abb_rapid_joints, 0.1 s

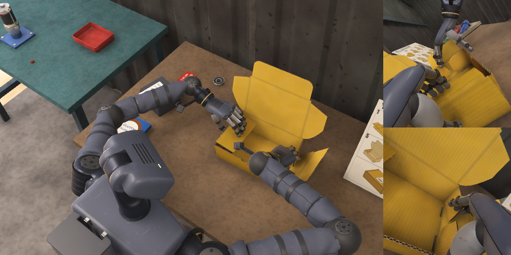R joints 91 42 -97 120 43 -78 89, 542 -117 69, 13 3 -99, 99 -5 13, 96, tips 15 -16 121, 21 109 123, 4 109 124, -12 107 121, -28 105 101. L joints 65 41 -66 75 134 -63 -75, 573 98 65, 0 -50 -87, 0 87 -50, 58, tips 15 -11 124, 21 -84 126, 4 -85 125, -13 -83 122, -28 -85 109. Torso joints 559. Base. Camera -245 -552 1370, 44 46 -77, 64 -77 -9
T_ROB_R: MoveAbsJ [90.5,41.8,-96.6,119.5,42.8,-77.8,88.5], vmax, fine, tool0;
T_ROB_R: g_MoveTo 96.0;
T_ROB_R: Set_thumb [14.8,-16.2,121.3];
T_ROB_R: Set_index [20.8,108.7,123.0];
T_ROB_R: Set_middle [3.9,109.2,123.9];
T_ROB_R: Set_ring [-12.5,107.2,120.7];
T_ROB_R: Set_little [-27.9,105.3,101.3];
T_ROB_L: MoveAbsJ [65.4,40.7,-66.3,75.1,133.5,-63.3,-75.0], vmax, fine, tool0;
T_ROB_L: g_MoveTo 58.4;
T_ROB_L: Set_thumb [14.7,-11.0,124.3];
T_ROB_L: Set_index [21.0,-84.1,125.5];
T_ROB_L: Set_middle [3.9,-84.5,125.1];
T_ROB_L: Set_ring [-12.5,-83.2,121.7];
T_ROB_L: Set_little [-27.8,-85.1,109.0];
Set_torso [559.4];
Set_base [0.0,0.0,0.0];

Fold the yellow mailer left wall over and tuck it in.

T_ROB_R: MoveAbsJ [90.6,41.7,-96.6,119.4,42.8,-77.8,88.4], vmax, fine, tool0;
T_ROB_R: Set_thumb [14.8,-14.7,121.7];
T_ROB_R: Set_index [20.7,108.9,123.0];
T_ROB_R: Set_middle [4.0,109.5,124.4];
T_ROB_R: Set_ring [-12.4,109.5,120.3];
T_ROB_R: Set_little [-27.7,107.3,99.9];
T_ROB_L: MoveAbsJ [65.5,40.5,-66.1,74.8,133.4,-63.5,-75.0], vmax, fine, tool0;
T_ROB_L: g_MoveTo 55.8;
T_ROB_L: Set_thumb [14.8,-10.4,124.3];
T_ROB_L: Set_index [21.0,-82.2,125.6];
T_ROB_L: Set_middle [3.2,-80.5,125.1];
T_ROB_L: Set_ring [-12.5,-83.4,121.7];
T_ROB_L: Set_little [-27.8,-85.2,109.0];
